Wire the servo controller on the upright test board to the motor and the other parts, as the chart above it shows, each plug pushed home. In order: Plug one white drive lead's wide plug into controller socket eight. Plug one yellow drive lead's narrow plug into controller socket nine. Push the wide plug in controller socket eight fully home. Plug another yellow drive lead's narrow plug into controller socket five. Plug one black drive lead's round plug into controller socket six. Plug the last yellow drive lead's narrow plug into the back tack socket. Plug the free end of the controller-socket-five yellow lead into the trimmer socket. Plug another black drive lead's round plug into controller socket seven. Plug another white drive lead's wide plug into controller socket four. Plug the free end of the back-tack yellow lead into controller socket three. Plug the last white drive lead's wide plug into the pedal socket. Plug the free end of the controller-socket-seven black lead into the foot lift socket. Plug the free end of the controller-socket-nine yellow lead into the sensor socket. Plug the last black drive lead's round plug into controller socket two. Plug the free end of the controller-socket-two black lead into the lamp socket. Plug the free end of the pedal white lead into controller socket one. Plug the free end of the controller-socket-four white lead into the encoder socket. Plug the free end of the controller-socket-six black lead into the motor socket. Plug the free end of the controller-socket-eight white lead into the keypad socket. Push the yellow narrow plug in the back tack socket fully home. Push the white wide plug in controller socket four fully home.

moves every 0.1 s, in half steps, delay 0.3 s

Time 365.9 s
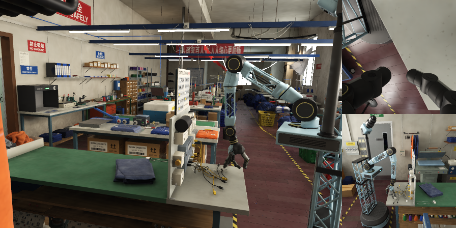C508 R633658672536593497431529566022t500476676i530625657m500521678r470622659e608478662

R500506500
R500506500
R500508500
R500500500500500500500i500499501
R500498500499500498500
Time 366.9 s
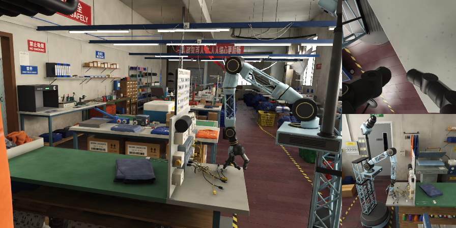C508 R633660672535594497431528566022t500476676i530625656m500521678r470622659e607480663

R503502488
R504504483
R505504482
R504504483
R504506485
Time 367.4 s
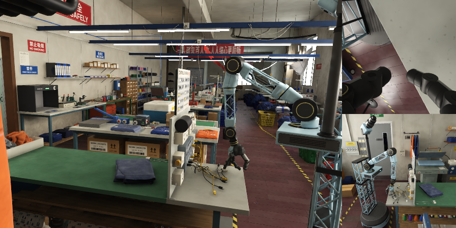C508 R634660670535593497431529566022t500476676i530625657m500521678r470622659e606480662

R504510485
R505514482
R504510474
R504504465i500499501
R506502458i500497503
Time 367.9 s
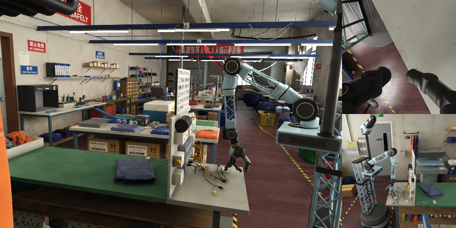C508 R635662665536593497431529566022t500476676i530626656m500521678r470622659e603482659

R504502455
R502502455i500496504
R500498461
R501482478
R501466493i500495505
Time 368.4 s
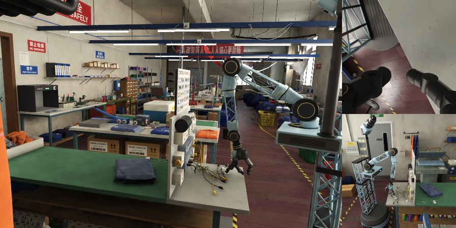C508 R636663655535594497431528567022t500476676i530628654m500521678r470622659e600483651

R500474500i500498501
R500490500i500501499
Ri500504496
Ri500505496
Ri500504496
